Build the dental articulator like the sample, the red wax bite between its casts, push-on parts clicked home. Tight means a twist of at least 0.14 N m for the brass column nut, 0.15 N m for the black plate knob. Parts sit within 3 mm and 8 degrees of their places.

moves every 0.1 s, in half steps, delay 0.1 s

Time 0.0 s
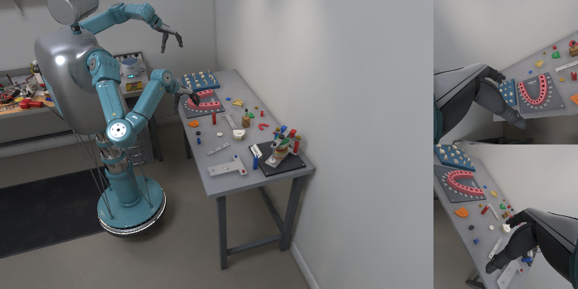C541 R454672521500600500577500564096t515488623i521606624m504606625e402653448 L430635613500600500423500436096t515512623i521394624m504394625e359598648

hold
B501498497
B504494489
B508489478
B512483468
B515478458
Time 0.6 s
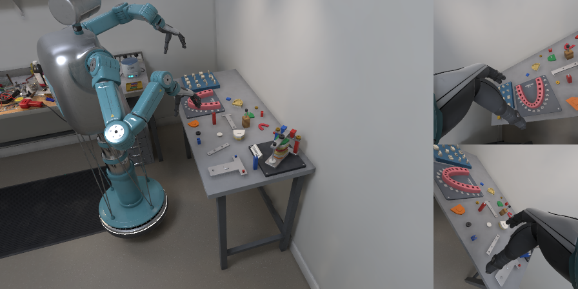C541 R457672513500600500580500560096t515488623i521606624m504606625e401653443 L439635606500600500420500441096t515512623i521394624m504394625e370598644

B518473449
B521468441
B523464434
B524462428
B525460425
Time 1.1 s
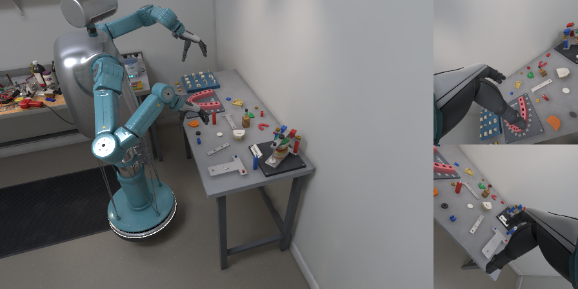C541 R466672477500600500592500539096t515488623i521606624m504606625e395653422 L470635572500600500408500461096t515512623i521394624m504394625e411598625

B526458423
B526458421
B526458422
B525459424
B524461428
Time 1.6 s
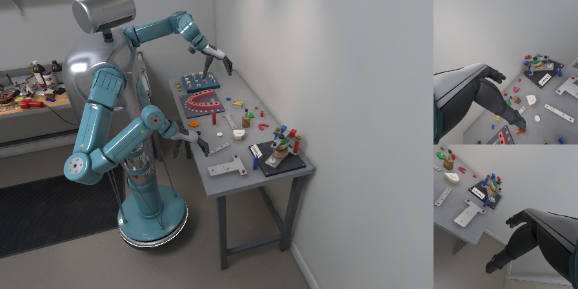C541 R464672431500600500599500511096t515488623i521606624m504606625e380653399 L496635520500600500401500489096t515512623i521394624m504394625e455598588

B522465433
B521468440
B518472448
B515477456
B512482466
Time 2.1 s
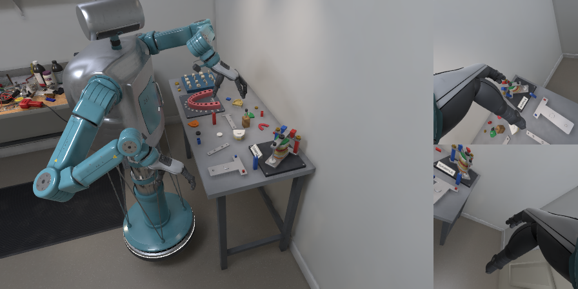C541 R454672397500600500599500489096t515488623i521606624m504606625e365653385 L504635478500600500401500511096t515512623i521394624m504394625e480598554

B509488476
B505494487
hold
hold
hold
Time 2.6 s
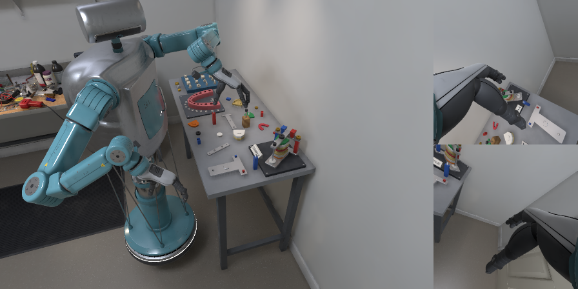C541 R451672391500600500599500484096t515488623i521606624m504606625e362653382 L505635469500600500401500516096t515512623i521394624m504394625e484598546

hold
hold
Lm500501500
Li498500500m500512501
Li496500500m500543488
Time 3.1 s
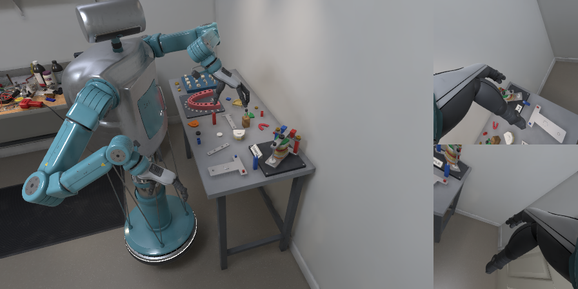C541 R451672391500600500599500484096t515488623i521606624m504606625e362653382 L505635469500600500401500516096t515512623i521394624m504397626e484598546

Li495500500m501558464
Lm502543455
Li498500500m502520466
Lm501505485
Lm500502493
